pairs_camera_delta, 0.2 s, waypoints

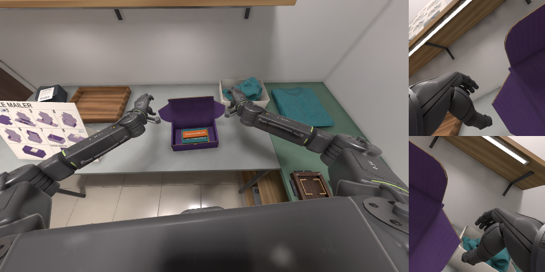R 124 -181 682, -22 -3 98, -1 -100 -3, 60, tips 12 3 104, 18 76 105, 3 75 105, -11 76 103, -23 77 91. L -249 -144 660, 8 -5 100, 18 98 4, 60, tips 12 -3 104, 17 -76 105, 3 -75 105, -10 -76 102, -23 -78 91. Base. Head -6 57. Camera 661, 0 -54 -84

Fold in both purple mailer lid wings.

R: position x=-9 y=+2 z=-2 rotation rx=-0.1 ry=+0.3 rz=+0.4 grip=-1 thumb thumb_x=+0 thumb_y=+0 thumb_z=+0 index index_x=+0 index_y=+0 index_z=+1 middle middle_x=+0 middle_y=+0 middle_z=+0 ring ring_x=+0 ring_y=+0 ring_z=+0 | L: position x=+10 y=-1 z=+0 rotation rx=-0.1 ry=+0.3 rz=+0.4 grip=-1 thumb thumb_x=+0 thumb_y=+0 thumb_z=+0 index index_x=+0 index_y=+1 index_z=+0 middle middle_x=+0 middle_y=+0 middle_z=+0 ring ring_x=+0 ring_y=-1 ring_z=+0 | base forward=+0 left=+0 turn_left=+0.0
